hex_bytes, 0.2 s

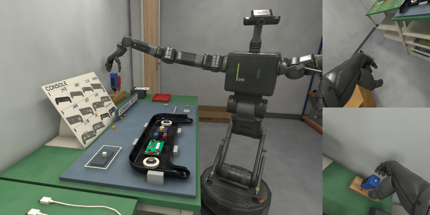R -331 181 1343, 1 100 -1, -98 1 19, 63, tips 15 8 125, 21 86 126, 4 86 125, -12 87 122, -27 89 109. L 615 260 691, 1 100 0, 53 0 85, 24, tips 15 -20 125, 15 -74 126, 6 -44 74, -10 -40 66, -21 -39 59. Base. Camera 428, 0 32 95, 100 -1 0

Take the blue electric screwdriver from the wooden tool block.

7F58279337EB81281F5838008008008008008008008008008008008008008008007FC7F5806800800800BE9800800800800800800800800800800800800800800800800800800
